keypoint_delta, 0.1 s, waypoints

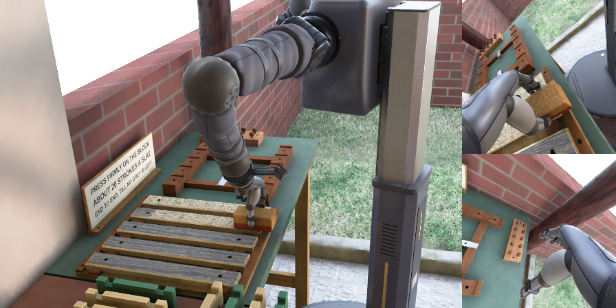R 111 406 1679, 0 100 0, -83 0 55, 96, tips 15 -12 123, 21 106 124, 4 106 125, -13 107 122, -28 104 102. L 26 649 1119, -1 100 0, -30 0 -96, 48, tips 14 -14 124, 23 -77 125, 5 -77 125, -10 -43 56, -22 -42 51. Base. Camera 691, -2 39 92, 100 5 0

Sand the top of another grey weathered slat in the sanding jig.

R501500500 L460500511505500513495500483t505455485i499522495m500522493r500501500l500500500 B500500500
